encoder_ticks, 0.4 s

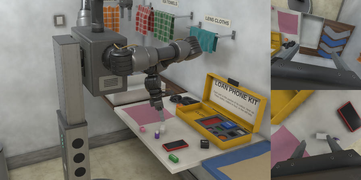R joints 95 -2 -129 135 -73 -29 70, 356 -142 871, 25 -11 -96, -42 -91 0, 70. L joints -7 147 17 100 -79 55 119, 398 456 1318, 0 0 -100, 0 100 0, 110. Torso joints 770. Base. Camera -403 -1389 1648, 39 83 -39, 90 -43 1
3128,2031,583,3583,1216,1719,2842,70,1963,3717,2241,3183,1147,2677,3397,110,770,0,0,2048

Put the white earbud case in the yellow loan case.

3112,2213,626,3528,1346,1804,2597,70,1963,3712,2242,3189,1149,2673,3402,110,773,0,0,2048
